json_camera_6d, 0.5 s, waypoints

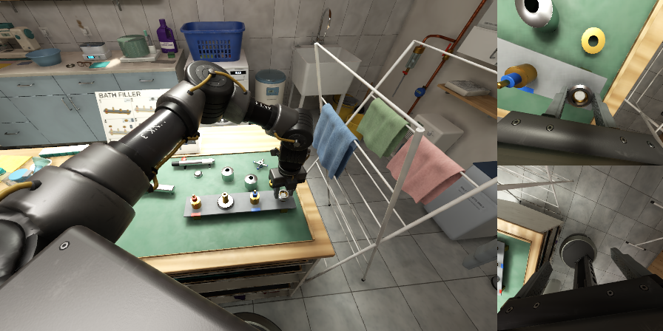R 394 184 274, 0 70 72, 64 55 -53, 110. L 126 100 697, 0 69 72, 98 -16 15, 45. Base. Camera 651, 0 -69 -72
{"right": {"position": [0.394, 0.184, 0.274], "rotation": [0.766, -0.461, 0.449, 0.643, 0.550, -0.532], "gripper": 0.110}, "left": {"position": [0.126, 0.100, 0.697], "rotation": [-0.220, -0.702, 0.678, 0.976, -0.159, 0.152], "gripper": 0.045}, "base": [0.000, 0.000, 0.000]}

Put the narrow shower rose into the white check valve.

{"right": {"position": [0.394, 0.184, 0.274], "rotation": [0.766, -0.461, 0.449, 0.643, 0.550, -0.532], "gripper": 0.110}, "left": {"position": [0.126, 0.109, 0.707], "rotation": [-0.219, -0.702, 0.677, 0.976, -0.159, 0.152], "gripper": 0.035}, "base": [0.000, 0.000, 0.000]}
